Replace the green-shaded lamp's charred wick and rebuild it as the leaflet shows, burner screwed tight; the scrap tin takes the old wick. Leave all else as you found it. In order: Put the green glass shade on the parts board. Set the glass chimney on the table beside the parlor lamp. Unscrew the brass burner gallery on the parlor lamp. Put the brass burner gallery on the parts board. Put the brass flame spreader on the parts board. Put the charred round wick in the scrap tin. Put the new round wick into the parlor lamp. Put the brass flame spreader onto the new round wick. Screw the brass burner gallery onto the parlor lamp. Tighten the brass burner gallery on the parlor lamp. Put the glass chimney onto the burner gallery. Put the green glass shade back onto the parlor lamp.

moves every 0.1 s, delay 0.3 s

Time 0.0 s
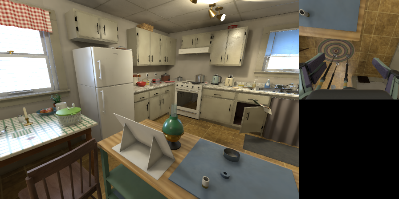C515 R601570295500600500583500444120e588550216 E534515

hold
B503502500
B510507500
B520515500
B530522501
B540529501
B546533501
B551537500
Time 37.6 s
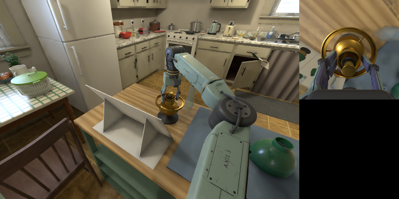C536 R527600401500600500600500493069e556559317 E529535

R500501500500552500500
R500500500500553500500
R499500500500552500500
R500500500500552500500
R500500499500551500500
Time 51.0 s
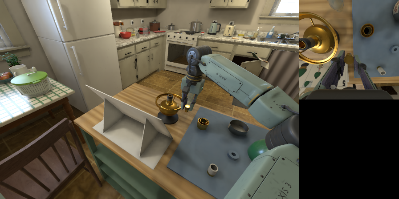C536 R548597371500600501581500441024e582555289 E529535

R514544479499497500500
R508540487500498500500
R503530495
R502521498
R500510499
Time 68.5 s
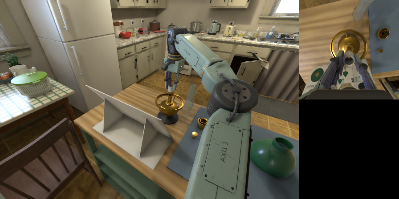C536 R527580400500600500571500430029e550545317 E529535

R500518500
R500519500
R500522500
R500524500
R500521500
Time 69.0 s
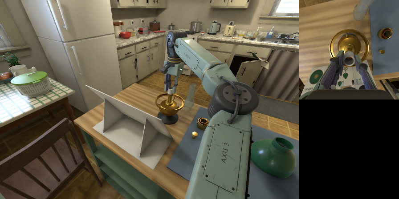C536 R527587400500600500571500430029e552548316 E529535

R500515500
R500508500
hold
hold
R500501500500500500515
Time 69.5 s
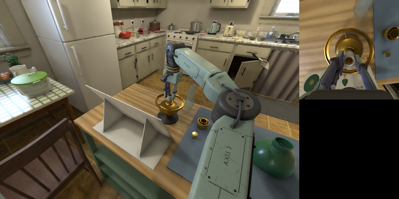C536 R527596401500600500571500430029e555553316 E529535

hold
hold
hold
hold
hold
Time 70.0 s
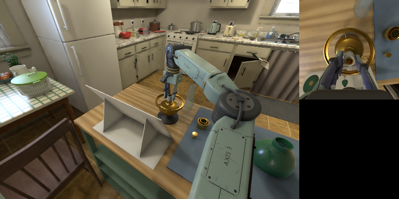C536 R527596401500600500571500430040e555553316 E529535

R500493500
R501481499
R507474489500498500500
R518476473500496500500
R528486460500495500500
R533498454499494500500
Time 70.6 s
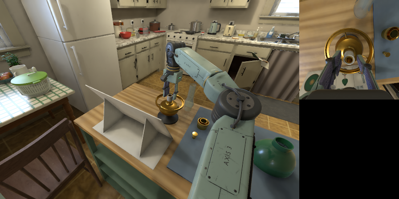C536 R528590399500600500572500430044e555550315 E529535

R532511454499493500500
R531521455499493500500
R528529458499494501500
R526536462499495501500
R522541467499496501500
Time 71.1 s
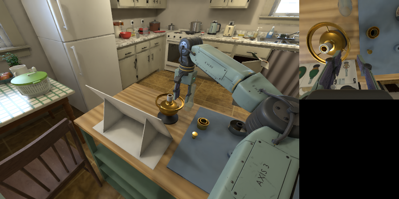C536 R543591377501600501579500439044e576549295 E529535

R520545471499496500500
R516540476499496500500
R511529483
R506516491500499500500
R502506496
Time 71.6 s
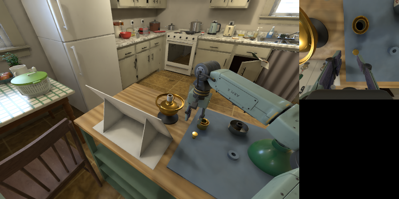C536 R554609361500600500583500445044e589560277 E529535

R501501499
hold
hold
R500511500
R500522500
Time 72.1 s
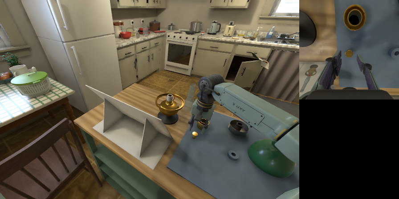C536 R556615358500600500584500446044e591562274 E529535

R500526500
R500520500
R500512500
hold
hold
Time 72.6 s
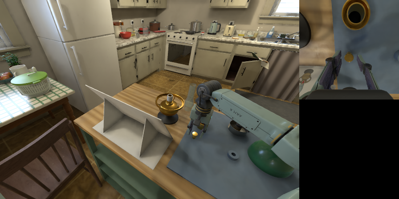C536 R556624358500600500584500446044e591567275 E529535

hold
R500499500500500500475
hold
hold
hold
hold
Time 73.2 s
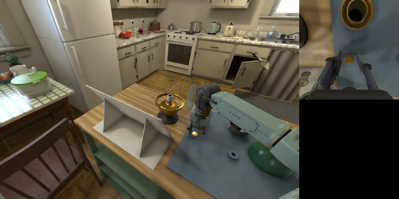C536 R556625358500600500584500446042e591567275 E529535

hold
hold
R500500500500500500494
R500495501
R500485501
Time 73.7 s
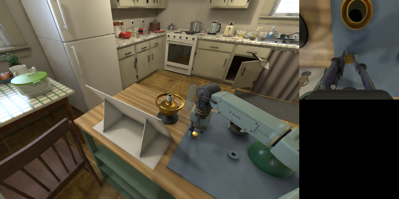C536 R556625358500600500584500446024e591567275 E529535

R497472505
R492461512500501500500
R487455519499503500500
R484456523499504500500
R482460526500504500500
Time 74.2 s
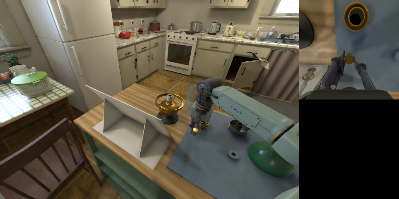C536 R555615360500600500584500445024e589562277 E529535

R481461528501504500500
R478465531501504500500
R477470534500504499500
R475475536500505499500
R474477538501505500500
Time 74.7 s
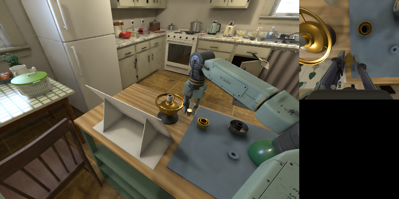C536 R545593374499600500580500439024e578551292 E529535

R473479539501506500500
R474484538501506499500
R477489533501505499500
R484494523
R492497513501502500500
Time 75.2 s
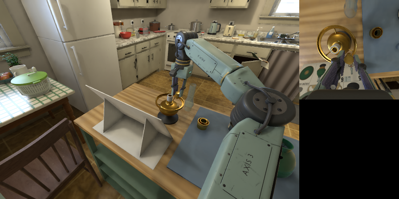C536 R532582394499600499573500432024e558546311 E529535

hold
hold
hold
hold
R500507501
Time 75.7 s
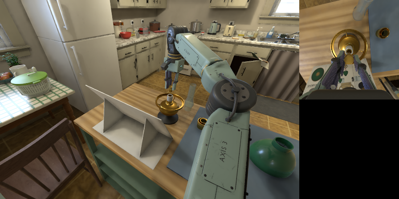C536 R527580400500600500571500430024e549545317 E529535

R500514501
R501518501
R501516500
R501513500
R500510500
R500508500
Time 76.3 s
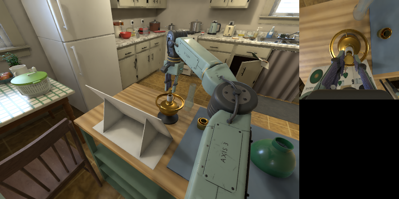C536 R527585401500600500571500430024e551548317 E529535

R500507500
R500504500
hold
hold
R500502500500500500540
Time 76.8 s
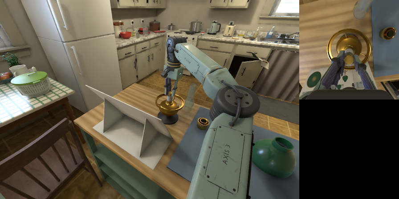C536 R527590401500600500571500430024e553550316 E529535

R500502500500500500540
R500502500500500500540
R500500500500500500540
R500500500500500500534
hold
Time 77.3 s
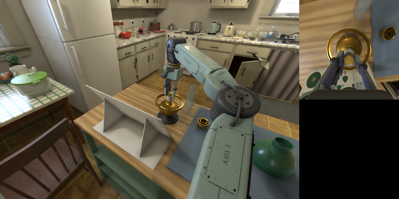C536 R527590400500600500571500430036e553550316 E529535

hold
hold
hold
hold
R501494500
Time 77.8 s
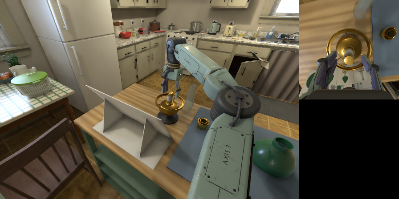C536 R527590401500600500571500430069e553550316 E529535

R501484500
R510478495500497500500
R524478488500493500500
R538484482500491500500
R544492479500489500500
R544503478499489500500
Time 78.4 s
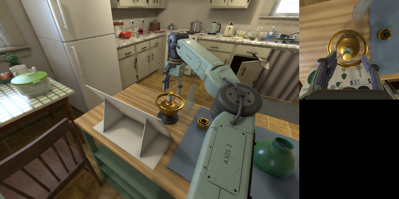C536 R532583398500600500574500433069e554547314 E529535

R541514479499489500500
R539523481500490500500
R537529482500491500500
R535534483499492500500
R532538484499492500500
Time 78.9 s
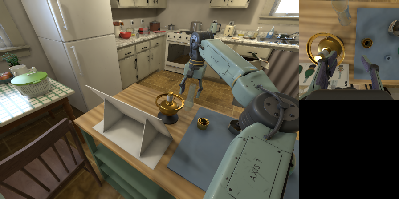C536 R554586388500600500586500449069e570549302 E529535

R527539487500493500500
R524540489500494500500
R519535490500495500500
R513524493500497500500
R507514496500498500500
